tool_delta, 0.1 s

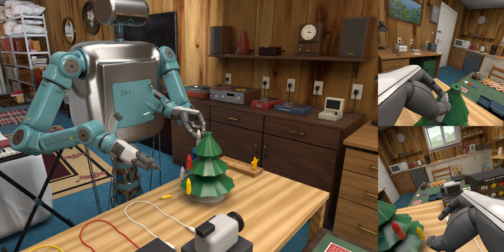R -116 364 797, 75 57 34, 41 0 -91, 25, tips 15 19 124, 15 75 126, 6 44 74. L 27 304 907, 29 59 -76, -95 10 -28, 2, tips 15 -35 124, 16 -60 125, 6 -45 63. Base. Camera 1345, 0 29 96, 100 2 0

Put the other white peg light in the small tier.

R500500500500500500499t500500500i500499500m500500500 L497500502500500500498t501487496i502512496m500500500
